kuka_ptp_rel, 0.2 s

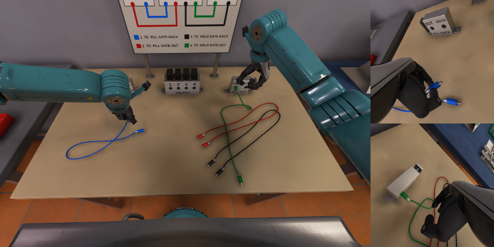R joints 69 24 -45 72 43 -115 117, 584 -240 112, -1 42 -91, 0 -91 -42, 10, tips 17 29 106, 18 65 107, 6 44 74. L joints 97 38 -111 110 -117 85 -47, 470 201 49, -12 -20 -97, -55 -80 23, 0, tips 18 -36 105, 19 -56 108, 6 -43 66. Torso joints 297. Base. Head -1 56. Camera 143 -2 520, 56 -1 -83, -2 -100 0

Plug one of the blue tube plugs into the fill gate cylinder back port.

R: PTP_REL {A1 -0.10, A2 0.00, A3 -0.03, A4 -0.02, A5 -0.03, A6 0.09, A7 0.01}
R: GRIP(10.5)
L: PTP_REL {A1 -0.44, A2 1.00, A3 1.93, A4 -8.04, A5 6.92, A6 -2.56, A7 1.51}
L: GRIP(0.5)
SET_torso({t1 0.8})
